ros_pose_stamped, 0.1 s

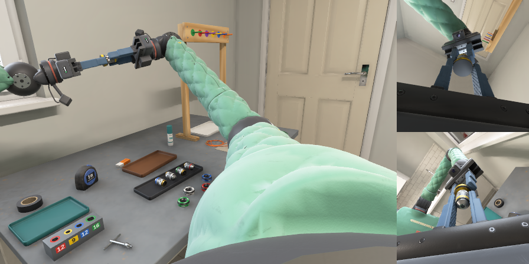R 889 51 402, -55 82 -17, 74 37 -57, 23. L 870 81 396, 54 -82 17, 84 54 -5, 34. Camera 107 -215 408, 95 1 -31, 0 -100 -3
right_pose: {position: {x: 0.8894, y: 0.0511, z: 0.4022}, orientation: {x: -0.548, y: -0.535, z: -0.119, w: 0.632}}
right_gripper: {position: 0.0232}
left_pose: {position: {x: 0.8704, y: 0.0805, z: 0.3959}, orientation: {x: 0.289, y: 0.574, z: -0.381, w: 0.665}}
left_gripper: {position: 0.0342}

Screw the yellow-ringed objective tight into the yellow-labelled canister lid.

right_pose: {position: {x: 0.8889, y: 0.0516, z: 0.4010}, orientation: {x: -0.653, y: -0.403, z: 0.020, w: 0.641}}
right_gripper: {position: 0.0172}
left_pose: {position: {x: 0.8697, y: 0.0799, z: 0.3952}, orientation: {x: 0.416, y: 0.493, z: -0.218, w: 0.732}}
left_gripper: {position: 0.0000}
